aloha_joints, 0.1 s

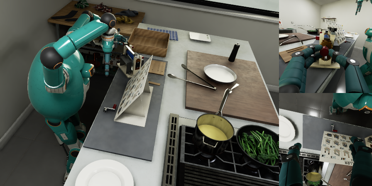R joints 4 143 42 93 -31 107 127, 277 -265 405, 0 0 -100, 0 100 0, 126, tips 0 -75 146, 12 74 147, -12 74 147. L joints 76 99 -116 72 33 93 142, 394 466 150, 39 -92 -1, -92 -39 2, 12, tips 0 14 144, 12 -16 146, -12 -14 146. Torso joints 485. Base. Camera 292 -1326 1078, 12 77 -62, 99 -8 10
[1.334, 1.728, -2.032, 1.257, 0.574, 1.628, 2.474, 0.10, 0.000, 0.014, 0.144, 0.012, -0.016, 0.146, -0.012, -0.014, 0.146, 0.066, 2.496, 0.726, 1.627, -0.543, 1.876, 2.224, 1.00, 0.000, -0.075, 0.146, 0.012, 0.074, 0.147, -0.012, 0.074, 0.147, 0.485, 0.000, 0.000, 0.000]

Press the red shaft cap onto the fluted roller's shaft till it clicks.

[1.312, 1.716, -2.035, 1.245, 0.581, 1.640, 2.453, 0.00, 0.000, 0.000, 0.138, 0.012, -0.002, 0.141, -0.012, -0.002, 0.141, 0.065, 2.496, 0.725, 1.627, -0.544, 1.876, 2.223, 1.00, 0.000, -0.075, 0.146, 0.012, 0.074, 0.147, -0.012, 0.074, 0.147, 0.485, 0.000, 0.000, 0.000]
